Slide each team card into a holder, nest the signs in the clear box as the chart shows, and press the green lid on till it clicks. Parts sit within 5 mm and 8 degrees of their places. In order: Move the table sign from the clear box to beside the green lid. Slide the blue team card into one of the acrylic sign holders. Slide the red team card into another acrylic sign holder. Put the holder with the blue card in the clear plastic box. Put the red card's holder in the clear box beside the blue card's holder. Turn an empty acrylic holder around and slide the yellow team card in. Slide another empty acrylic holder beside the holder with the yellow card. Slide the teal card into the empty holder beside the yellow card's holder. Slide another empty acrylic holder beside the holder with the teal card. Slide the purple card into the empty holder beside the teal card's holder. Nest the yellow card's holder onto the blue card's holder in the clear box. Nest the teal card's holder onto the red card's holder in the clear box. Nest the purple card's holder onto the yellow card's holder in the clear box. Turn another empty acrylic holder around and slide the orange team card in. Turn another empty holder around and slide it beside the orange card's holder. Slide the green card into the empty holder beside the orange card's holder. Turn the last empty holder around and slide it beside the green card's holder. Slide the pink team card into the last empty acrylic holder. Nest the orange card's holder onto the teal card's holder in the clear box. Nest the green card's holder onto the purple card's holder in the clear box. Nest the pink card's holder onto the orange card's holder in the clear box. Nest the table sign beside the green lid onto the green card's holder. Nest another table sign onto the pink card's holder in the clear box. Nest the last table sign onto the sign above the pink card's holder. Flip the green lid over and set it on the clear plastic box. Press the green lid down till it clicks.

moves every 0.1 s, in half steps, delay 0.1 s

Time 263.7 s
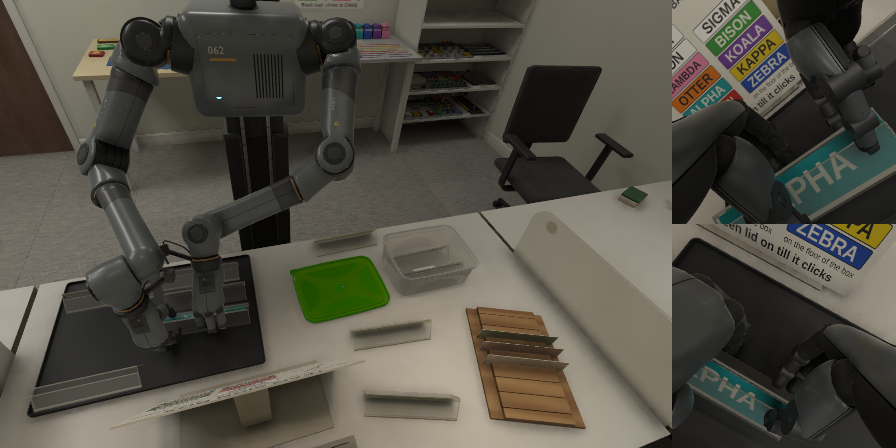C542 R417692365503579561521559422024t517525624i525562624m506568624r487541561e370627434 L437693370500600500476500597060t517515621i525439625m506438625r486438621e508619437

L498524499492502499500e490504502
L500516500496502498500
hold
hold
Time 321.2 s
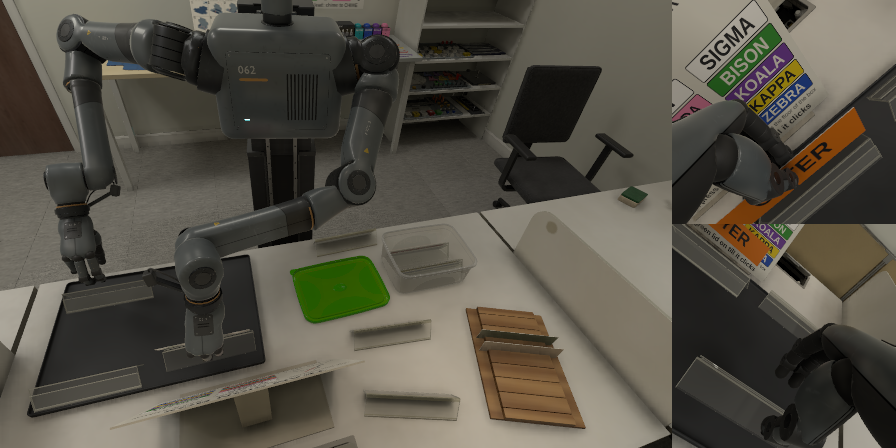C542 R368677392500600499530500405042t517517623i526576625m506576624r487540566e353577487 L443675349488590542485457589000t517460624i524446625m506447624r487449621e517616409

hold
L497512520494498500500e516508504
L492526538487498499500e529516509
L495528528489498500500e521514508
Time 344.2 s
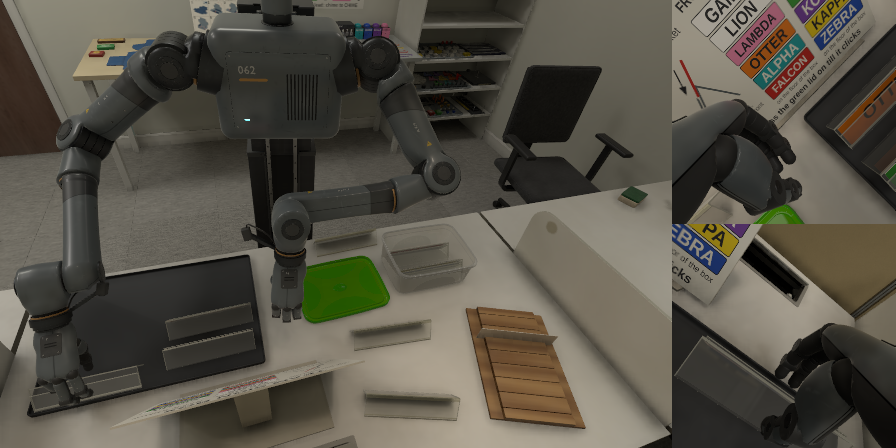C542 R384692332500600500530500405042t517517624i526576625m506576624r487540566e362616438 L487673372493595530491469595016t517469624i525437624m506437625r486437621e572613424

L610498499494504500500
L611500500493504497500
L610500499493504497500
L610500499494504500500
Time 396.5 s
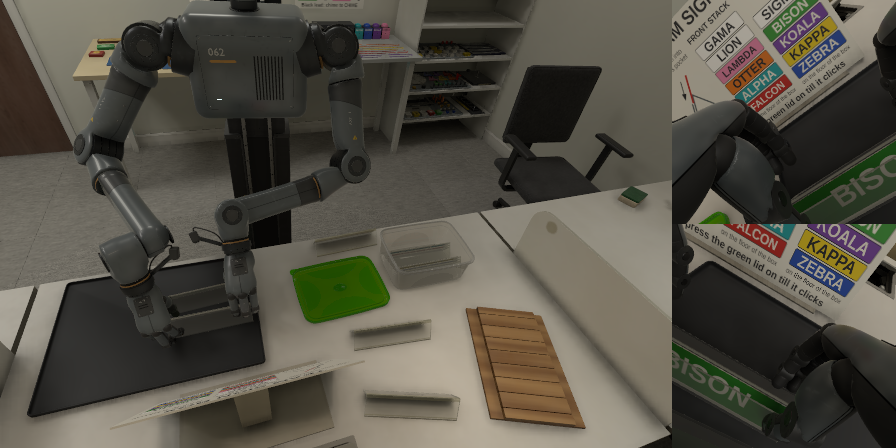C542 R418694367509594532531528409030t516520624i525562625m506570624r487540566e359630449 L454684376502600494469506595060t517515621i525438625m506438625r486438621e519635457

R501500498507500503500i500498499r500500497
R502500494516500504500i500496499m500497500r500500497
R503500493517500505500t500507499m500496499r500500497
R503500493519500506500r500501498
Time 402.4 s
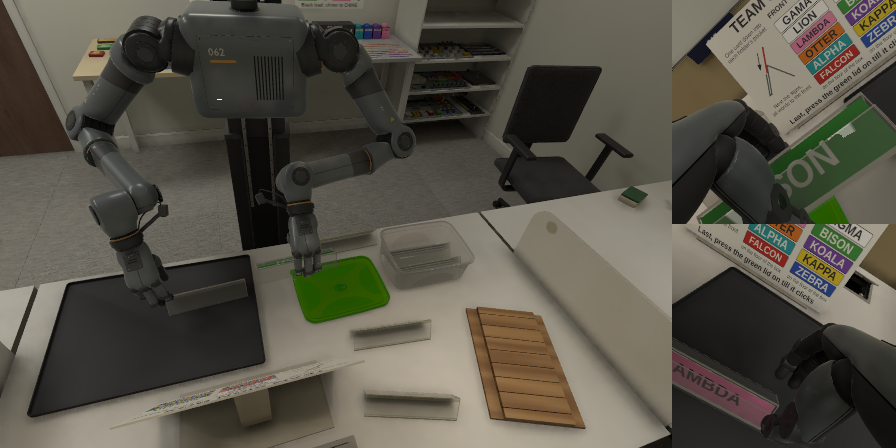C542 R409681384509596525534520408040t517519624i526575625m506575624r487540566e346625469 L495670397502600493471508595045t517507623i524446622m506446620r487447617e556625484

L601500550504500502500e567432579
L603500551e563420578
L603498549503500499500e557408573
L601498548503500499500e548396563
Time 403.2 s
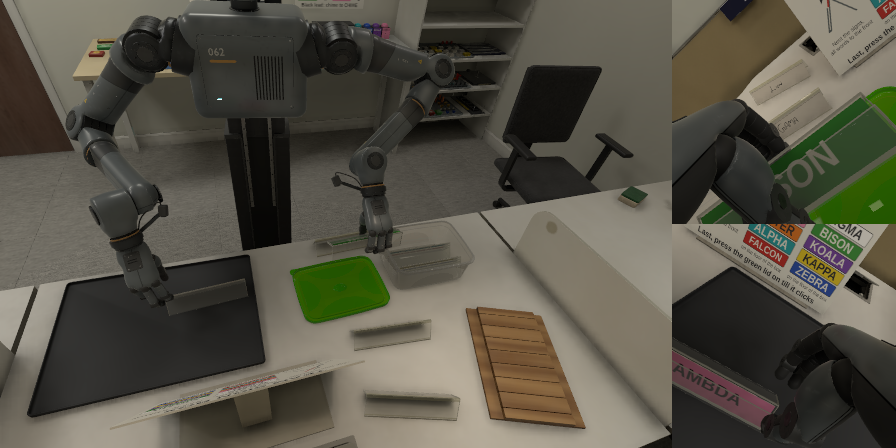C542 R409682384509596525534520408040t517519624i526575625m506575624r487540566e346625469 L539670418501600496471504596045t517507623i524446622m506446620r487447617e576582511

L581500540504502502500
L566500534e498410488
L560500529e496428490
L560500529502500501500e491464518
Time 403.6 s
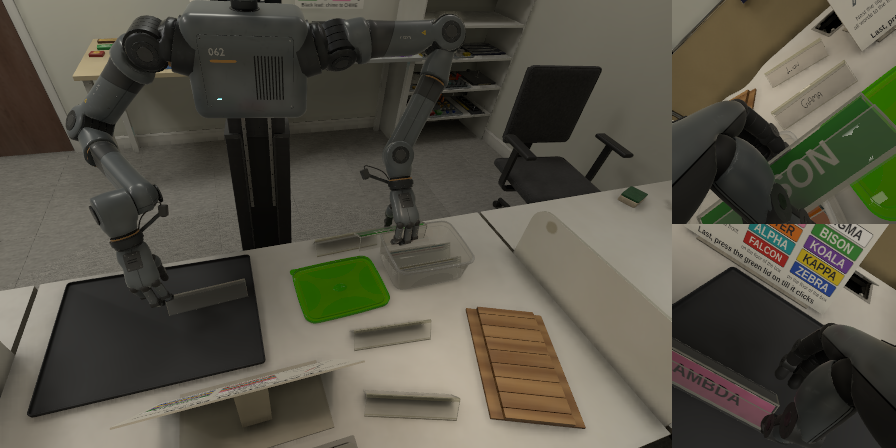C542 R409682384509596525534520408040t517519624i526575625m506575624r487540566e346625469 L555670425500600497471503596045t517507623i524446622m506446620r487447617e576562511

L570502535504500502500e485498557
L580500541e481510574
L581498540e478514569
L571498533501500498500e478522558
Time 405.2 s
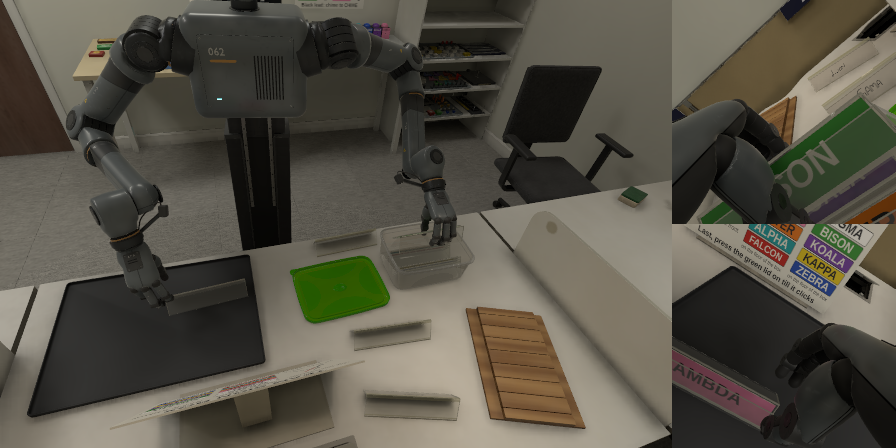C542 R408682384509596525534520408043t517517624i526576625m506577624r487540566e346625469 L580672424509595469475532591045t517507623i524446622m506446620r487448617e556599541

L507530477481502494500
L504550484486502497500
L501562492492500499500
L501562498
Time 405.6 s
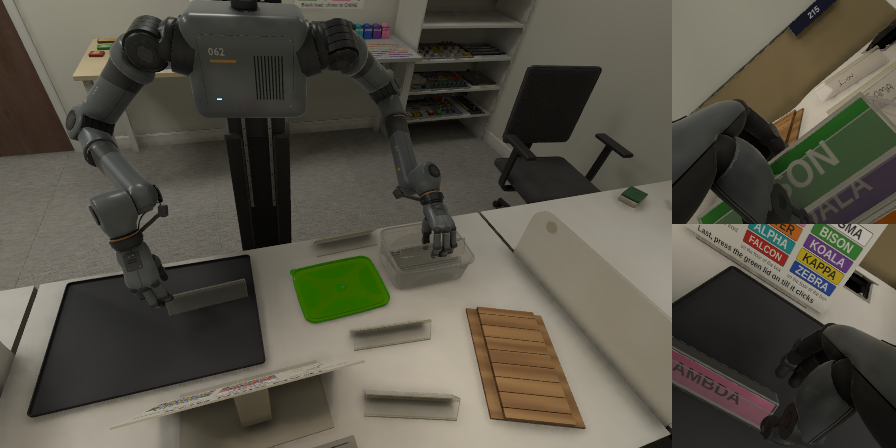C542 R408682384509596525534520408043t517517624i526576625m506577624r487540566e346625469 L581682420511590458478543587044t517507623i524446622m506446620r487448617e544617538

L501550503
L501536503
L501518503
L499506502
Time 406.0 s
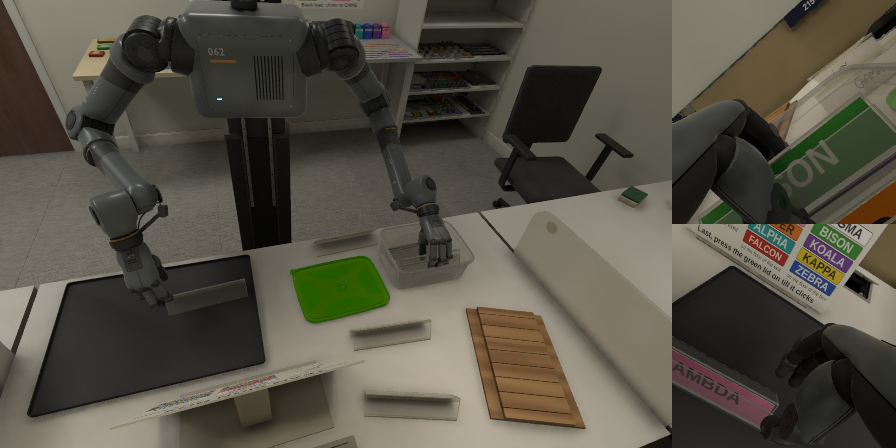C542 R408682384509596525534520408043t517517624i526576625m506577624r487540566e346625469 L581690420511590458477543587044t517507623i524446622m506446620r487448617e540623535

hold
hold
Lt501500500i500498500m500497500r500497501
Lt500499500r500497500
Lt499500500i500497500m500497500
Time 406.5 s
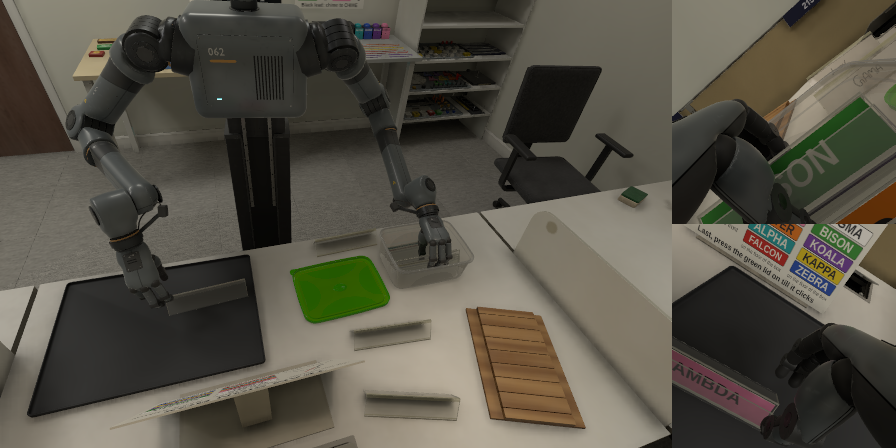C542 R408682384509596525534520408043t517517624i526576625m506577624r487540566e346625469 L581690420511590458477543587047t518507623i524444622m506444620r487445618e540623536

Li500497500m500496501r500497500
Lm500496501r500496501
Lt501500500i500496501m500497501r500496501
Lt501500500
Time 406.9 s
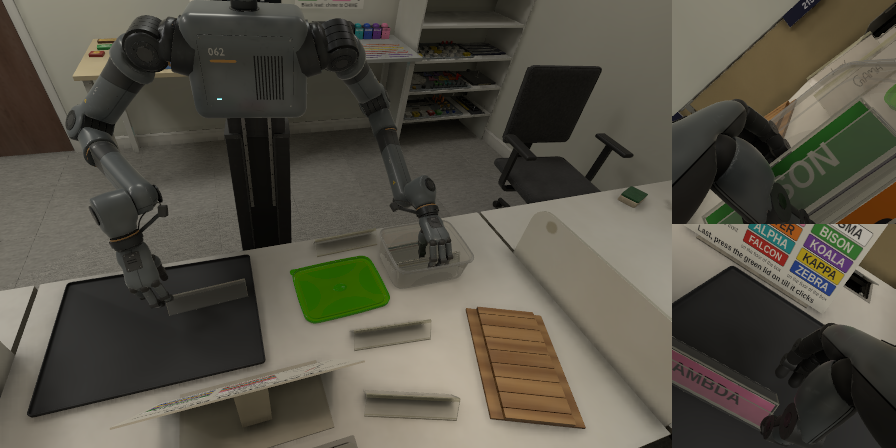C542 R408682384509596525534520408043t517517624i526576625m506577624r487540566e346625469 L581690420511590458477543587050t517507623i525440622m506440621r486441618e540623536

Lt501500500
Lt499500500
Lt499500500
Lt499500500
Lt501500500
L500498500t501500500
L499490502t501500500
L498478504t499500500
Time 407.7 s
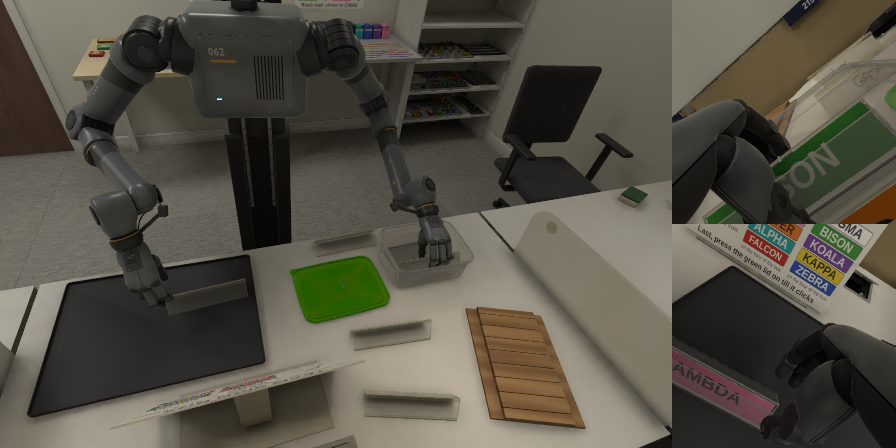C542 R408682384509596525534520408043t517517624i526576625m506577624r487540566e346625469 L581689420511590458477543587052t518508623i525439623m506439622r486440618e540622536

L498458504t500499500
L499440502
L500430504508500501500i500501500m500501501r500500501
L501430507517498505500t500501500i500503500m500502501r500501501
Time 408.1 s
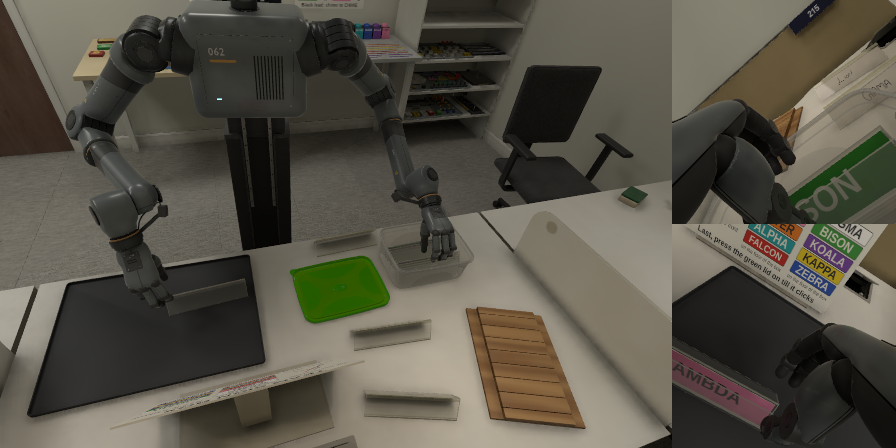C542 R408682384509596525534520408043t517517624i526576625m506577624r487540566e346625469 L581677421511591460477541588051t518507623i525439623m506439622r486440619e548612540

L500448511525498508500t500501500
L499466513532498511500i500503500m500500501r500500501
L500476515535498510500i500501500
L499478513536498508500r500499501e568352424
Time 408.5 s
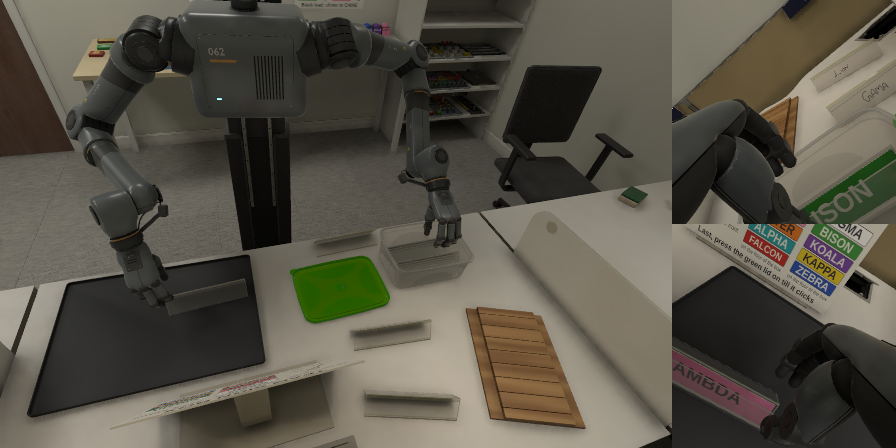C542 R408682384509596525534520408043t517517624i526576625m506577624r487540566e346625469 L581669425505598481473519594050t518508623i525442623m506441623r486440620e567582534

L499482513531496508500i500500501m500499501r500499501e545370417
L497486507525498508500e525402434
L497492503516500504500i500499501
L497496501i500498501
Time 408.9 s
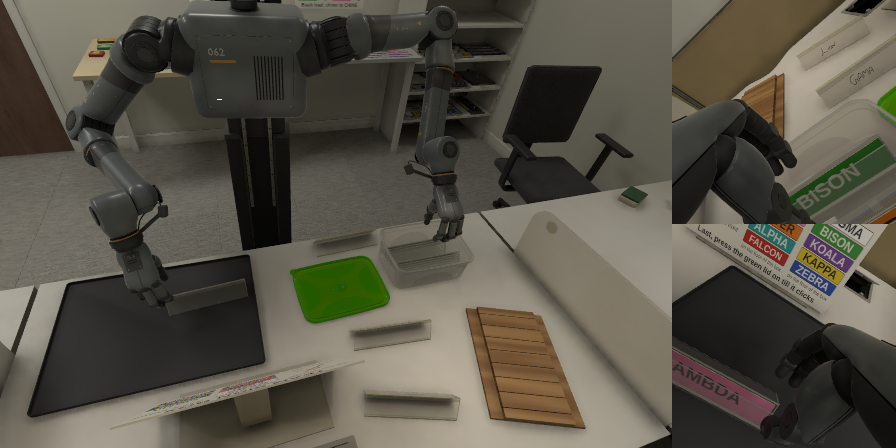C542 R408682384509596525534520408043t517517624i526576625m506577624r487540566e346625469 L581666428500600500471500596051t518508623i525442624m506440624r486439621e573562521

hold
hold
R506514496508500501500 L469500492t499494501i501486500m500486500r499486500e500514504
R510530491514498502500 L432500481500498500500t499488501i501485500e501534507
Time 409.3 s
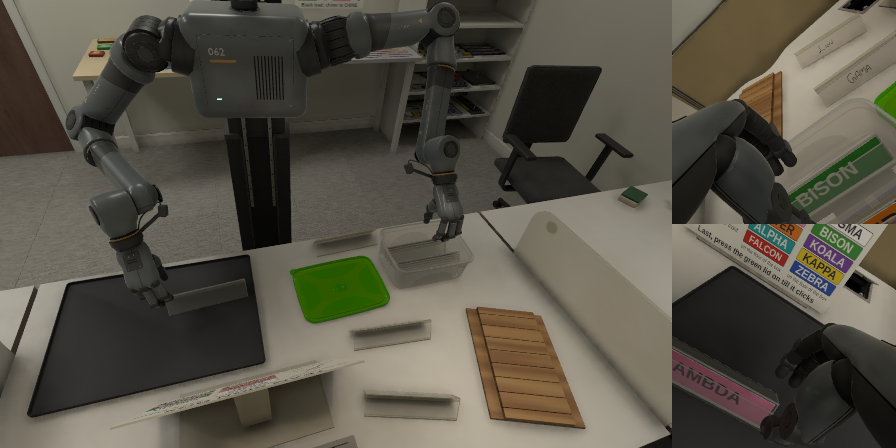C542 R409683384509596527534523409043t517517624i526576625m506577624r487540566e347625468 L578666428500600500471500596054t517506623i525437625m506436624r486436621e573562521

R512538492513498501500 L408502476t499485501e504540500
R512542498 L397502473500498500500t500488500e509536482
R511542505 L394502474t500488500i500499500e513536469
R509536506500500500500 L396500475500498500500t500498500e510552465
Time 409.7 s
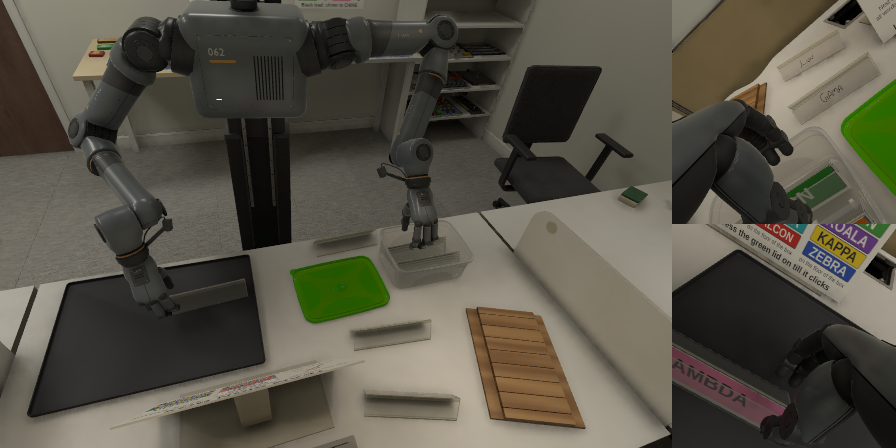C542 R411692384508594533535528411043t517517624i526576625m506577624r487540566e350628464 L557667422500600500470500595048t517490624i526425625m506426624r485425621e575571518

R504522502 L397502473502498501500t500496500i500503500m500501500e505578472
L395502472502498501500t500496500i500500499m500499501e498598473
L393502471500498500500t500494500i500499500e488610467
L395502472t500498500i500499500m500499500e478612459
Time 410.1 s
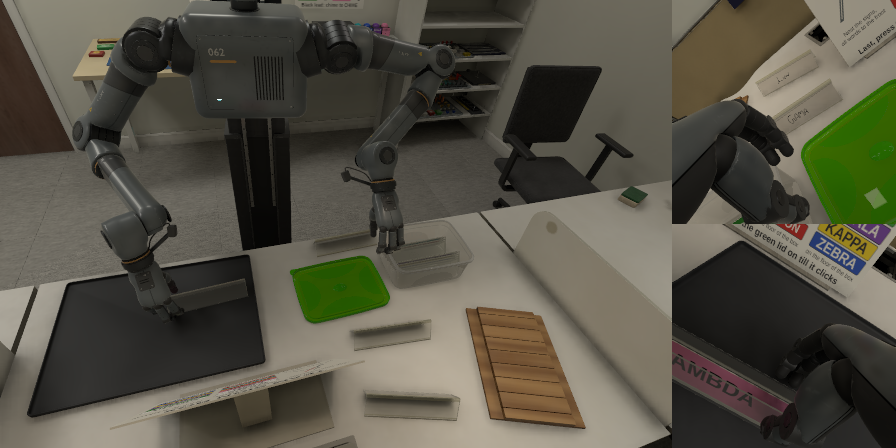C542 R412694384508594533535528411043t517517624i526576625m506577624r487540566e351629464 L534667416500600501468499595043t517485624i526426624m506425625r485425621e575591511

L393502471t500495499i500503500m500502499e468612450
L395502472502498501500t500497500i500500501m500500499e459608442
L393502471i500499500e449600434
L393502471m500499500e444588432
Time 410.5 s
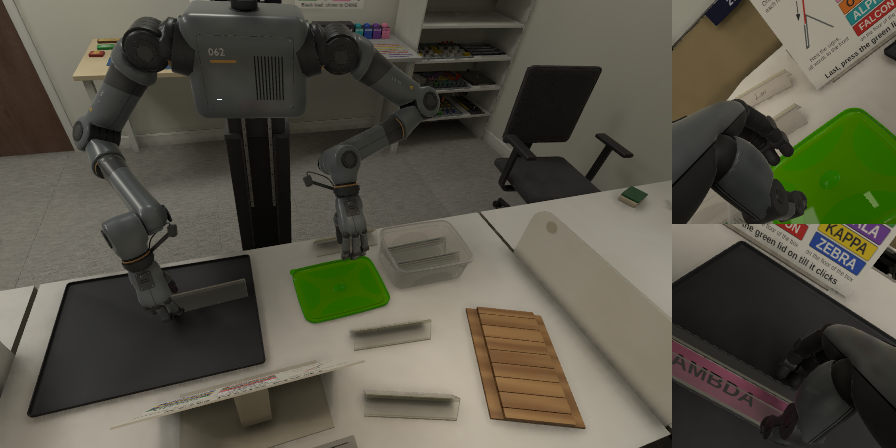C542 R412694384508594533535528411043t517517624i526576625m506577624r487540566e351629464 L511667410500600502467499594039t517481624i526426625m506425624r485425621e566614499

L393502471499498502500e436578429
L395502472e431568426
L395502472500498500500e426558427
L392502473502498501500e419548428
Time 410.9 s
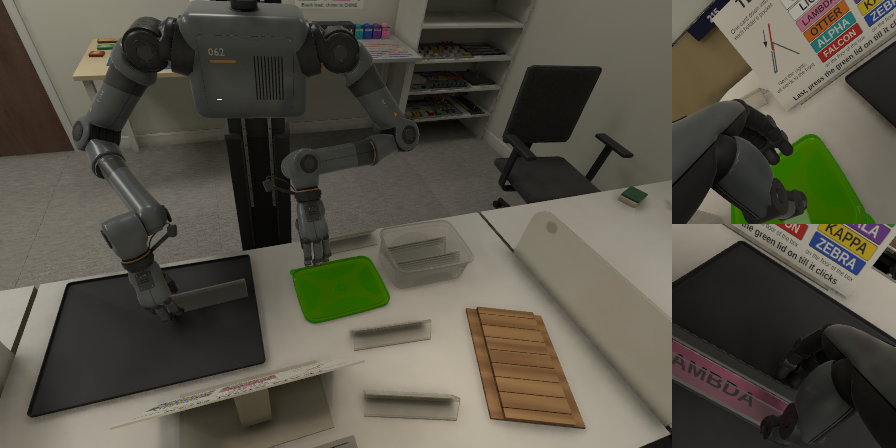C542 R412694384508594533535528411043t517517624i526576625m506577624r487540566e351629464 L488667404500600501466499594039t517481624i526425625m506425624r485425621e551630483

L393502471e416538431
L393502471e414530435
L395504472499498502500e413522438
L398510474e413514447
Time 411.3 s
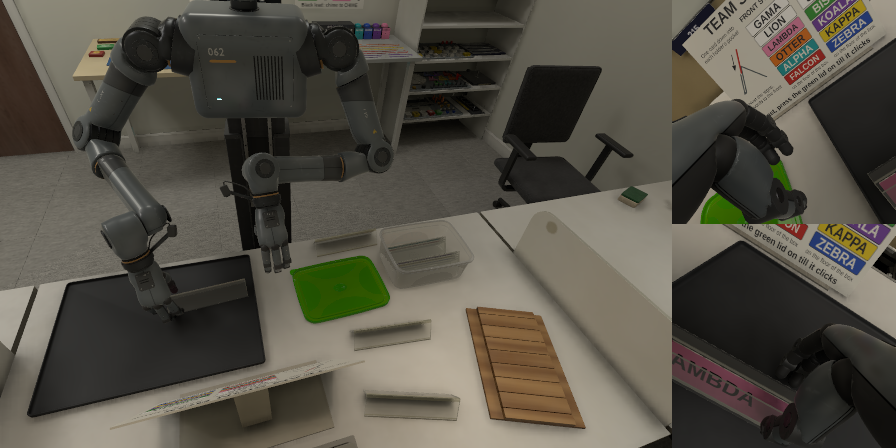C542 R412694384508594533535528411043t517517624i526576625m506577624r487540566e351629464 L464668398500600502465498593039t517481624i526425625m506425624r485425621e532636468

L412536477e426508463
L431562483502498501500e442506478
L461576490e466506493
L484572496499500502500e488504504
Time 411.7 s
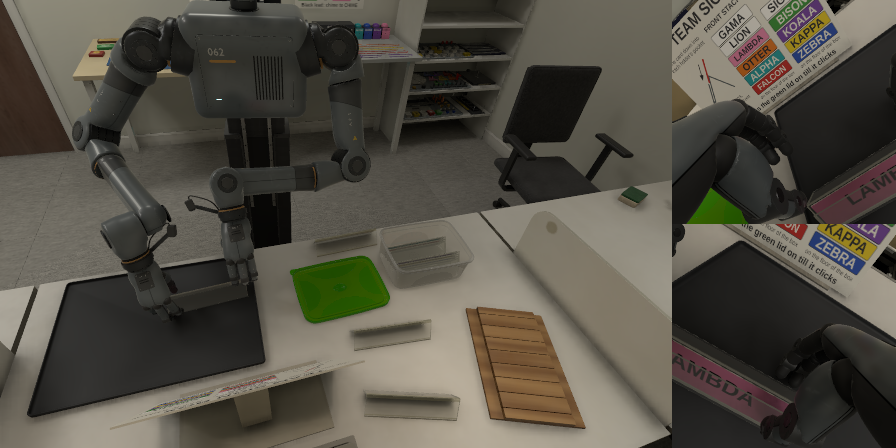C542 R412695384508594533535528411043t517517624i526576625m506577624r487540566e351629464 L449679394500600503464497593039t517481624i526425625m506425624r485425621e518638462

L498546499
hold
hold
L500500500
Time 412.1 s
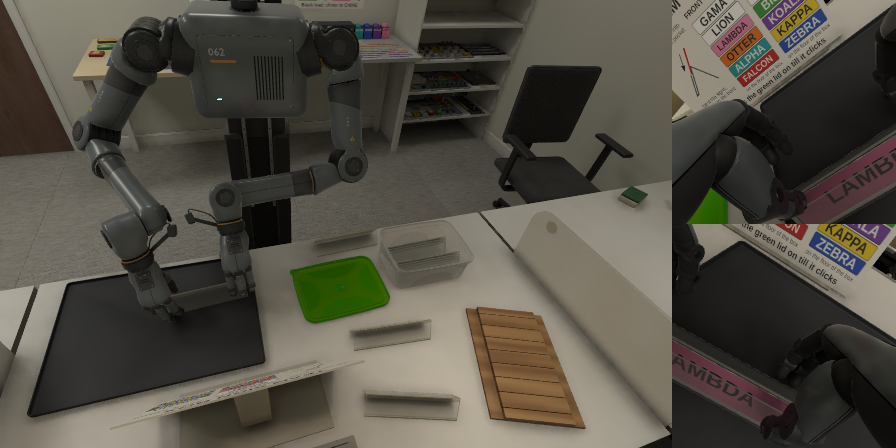C542 R412694384508594533535528411043t517517624i526576625m506577624r487540566e351629464 L448685394499600502464497593039t517481624i526425625m506425624r485425621e518638463

Lt500506500i500503501m500503501r500503500
Lt501513501r500502501
Lt503511501r500502501
Lt502509500i500503500m500503500r500503501
Lt501508500i500503500m500503501r500504500
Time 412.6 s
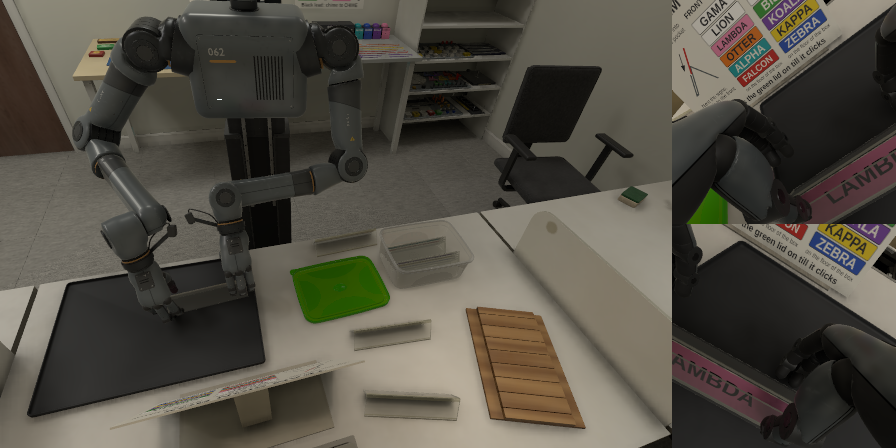C542 R412694384508594533535528411043t517517624i526576625m506577624r487540566e351629464 L448685394499600502464497593048t519492625i526428626m506428625r485428622e518638463

Lt500507500i500503500r500504500
Lt500506500i500503500m500503500r500504499
Lt499507499i500504500m500504500r500504499
Lt499508499i500504500m500504500r500504499
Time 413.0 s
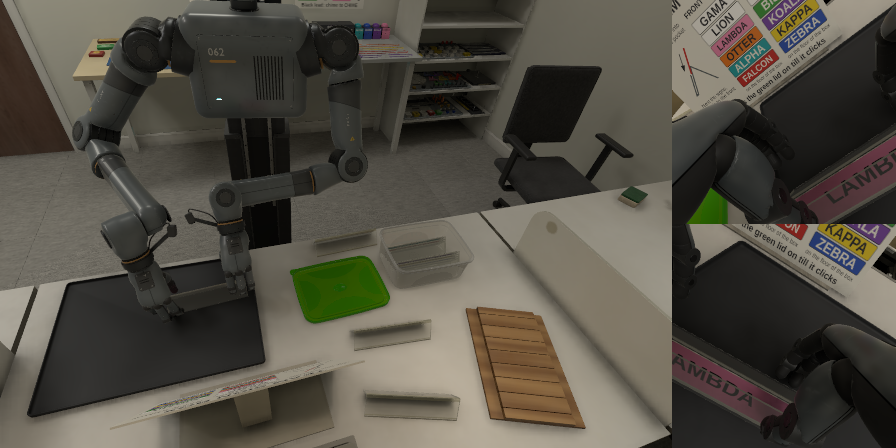C542 R412694384508594533535528411043t517517624i526576625m506577624r487540566e351629464 L448685394499600502464497593053t519501625i525432626m506432626r486433622e518638463

Lt499508498i500504499m500504499r500504500
Lt499508498i500504499m500505499r500503500
Lt499507497r500502500
Lt500504499
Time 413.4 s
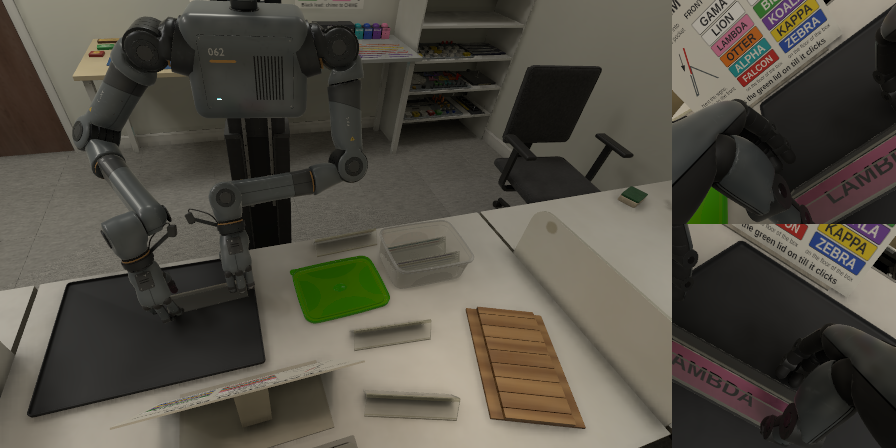C542 R412694384508594533535528411043t517517624i526576625m506577624r487540566e351629464 L448685394499600502464497593058t518511622i525437625m506437625r486437621e518638463

Rt500503500i500497500m500498500 Lt500503499
Rt500505500i500495500m500495500 Lt500502499
Rt500505500 Lt500501500
Rt500505500i500495500m500495500
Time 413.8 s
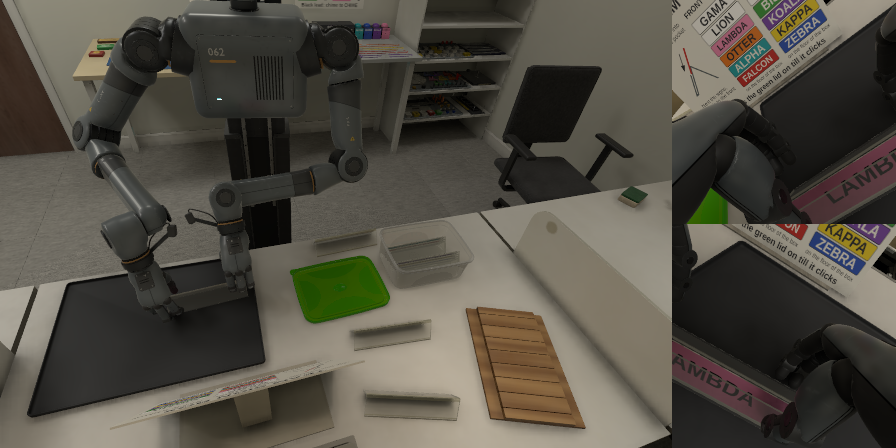C542 R412694384508594533535528411036t517521624i526573625m506573624r487540566e351629464 L448685394499600502464497593060t517515621i525438625m506439625r486438621e518638463

Rt500504500i500495500m500495500 Lt500499501
Rt500499500i500495500m500501500 Lt500499500
Ri500495500m500501500 Lt500501500
Ri500495500
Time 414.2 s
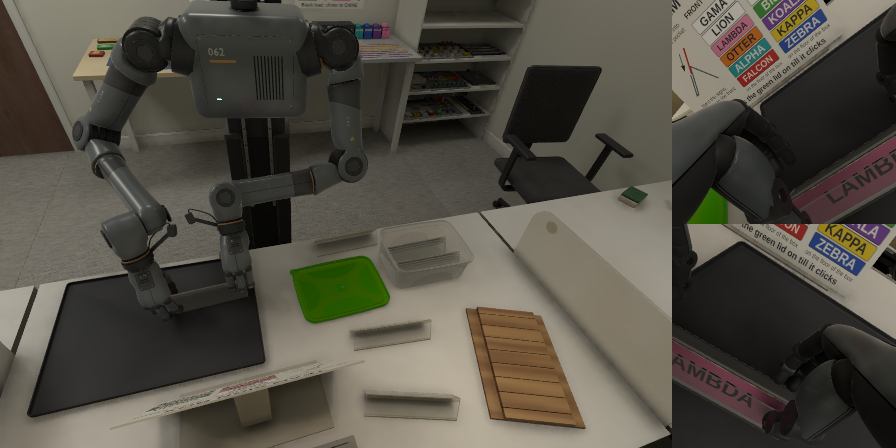C542 R412694384508594533535528411031t517522624i525567625m506572625r487540566e351629464 L448685394499600502464497593060t517515621i525438625m506439625r486438621e518638463

Ri500495500
Rt500506499i500499499m500498499
R502500501502500501500t500510498i500499499m500496499r500500498
R503500497507500503500r500500497
